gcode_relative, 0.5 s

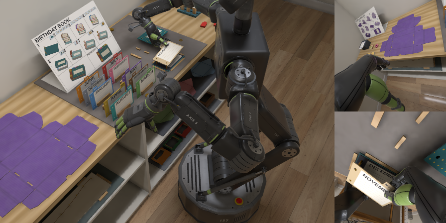R 325 -405 870, -81 58 -11, 3 -15 -99, 0, tips 16 43 124, 22 54 127, 5 53 125, -12 52 121, -28 49 110. L 402 390 1098, 0 0 -100, -100 0 0, 96, tips 15 12 123, 21 -106 124, 4 -106 125, -13 -107 122, -28 -104 102. Base. Camera 274 1145 1990, 2 -69 -73, -100 -2 -2

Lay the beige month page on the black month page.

T1 G91 G1 X0.2 Y0.5 Z-11.0 A-3.7 B2.4 C0.3 S0.0
